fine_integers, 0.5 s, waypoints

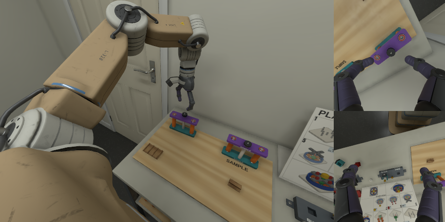R 337 -231 308, 0 0 -100, 0 100 0, 126, tips 0 -74 146, 0 74 147. L 473 384 188, 1 0 -100, 32 95 1, 62, tips 0 39 139, 0 -39 140. Base. Head 48 39. Camera 82 65 549, 52 58 -63, 75 -67 0
33703,-23085,30842,2,-31389,11,12610,0,-7440,14612,0,7364,14674,47304,38444,18812,5100,30946,69,6174,0,3925,13943,0,-3909,13954,0,0,0,8413,6732

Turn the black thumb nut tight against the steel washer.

33720,-23068,30825,2,-31392,8,12610,0,-7436,14613,0,7361,14675,46429,38445,20903,558,31386,-10,6192,0,3996,13892,0,-3927,13961,-4,9,1,8409,6732
